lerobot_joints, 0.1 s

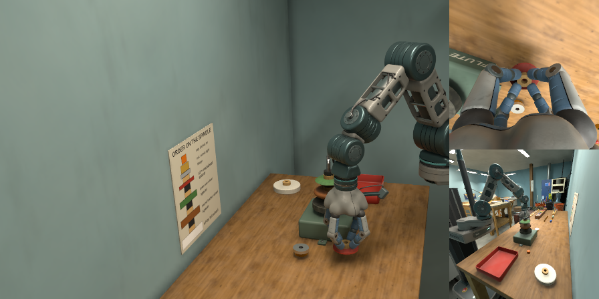R joints -19 -33 23 117 1 41 -14, 436 323 53, 0 -1 -100, 41 91 -1, 24, tips 0 -21 156, 22 0 157, 0 22 157, -21 0 157. Torso joints 590. Base. Camera 217 1485 724, 41 -86 -32, -91 -41 -8
{"j1.pos": -18.8, "j2.pos": -32.7, "j3.pos": 22.8, "j4.pos": 116.7, "j5.pos": 0.8, "j6.pos": 40.8, "j7.pos": -14.5, "grip.pos": 15, "thumb_x.pos": 0.0, "thumb_y.pos": -20.8, "thumb_z.pos": 156.1, "index_x.pos": 21.7, "index_y.pos": 0.0, "index_z.pos": 156.5, "middle_x.pos": 0.0, "middle_y.pos": 22.3, "middle_z.pos": 156.6, "ring_x.pos": -21.5, "ring_y.pos": 0.0, "ring_z.pos": 156.7, "t1.pos": 590.0, "forward.pos": 0.0, "left.pos": 0.0, "turn_left.pos": 0.0}

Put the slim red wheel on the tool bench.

{"j1.pos": -19.0, "j2.pos": -32.8, "j3.pos": 26.7, "j4.pos": 117.1, "j5.pos": 0.6, "j6.pos": 36.1, "j7.pos": -14.2, "grip.pos": 6, "thumb_x.pos": 0.0, "thumb_y.pos": -11.9, "thumb_z.pos": 151.8, "index_x.pos": 5.8, "index_y.pos": 0.0, "index_z.pos": 148.9, "middle_x.pos": 0.0, "middle_y.pos": 6.4, "middle_z.pos": 148.6, "ring_x.pos": -5.6, "ring_y.pos": 0.0, "ring_z.pos": 149.0, "t1.pos": 590.1, "forward.pos": 0.0, "left.pos": 0.0, "turn_left.pos": 0.0}
